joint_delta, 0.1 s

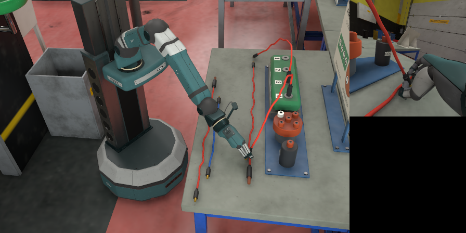R joints 9 50 80 -14 33, 836 -87 19, 53 25 -81, 76 -56 33, 12, tips 17 28 106, 18 66 108, 6 43 74. Torso joints 472. Base. Camera 1319 -859 1029, -56 49 -67, 71 70 -8

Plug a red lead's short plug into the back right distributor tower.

R500500500500500496t500501500i500495500m500500500
